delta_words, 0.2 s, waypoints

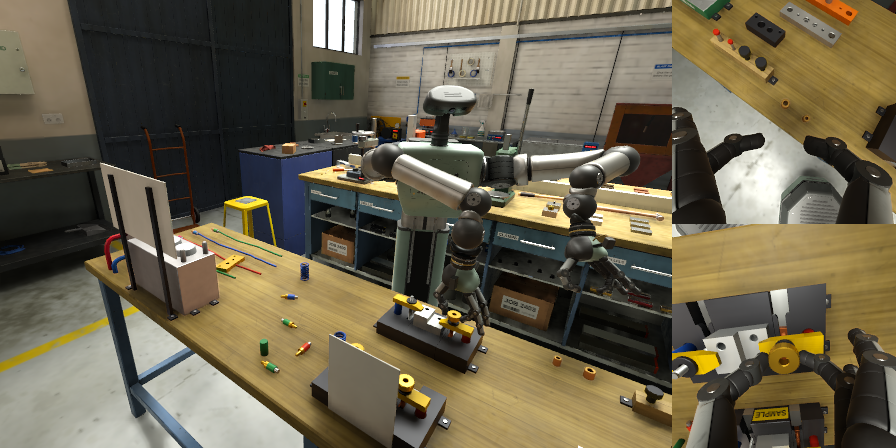R 330 545 787, 0 100 0, 77 0 -64, 30, tips 0 -25 144, 23 78 145, 0 23 146, -23 79 145. L 663 466 773, -4 82 -56, -100 0 8, 39, tips 0 30 129, 23 -101 131, 0 -28 131, -23 -103 129. Base. Camera 655, 1 35 94, 100 -2 0

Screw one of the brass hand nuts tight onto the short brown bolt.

R right 0 cw 27 close 15t500510497i500500500m500484495r500500500 L right 0 tipaway 0 open 1t500501500i500497497m500500500r500500500 B500500500
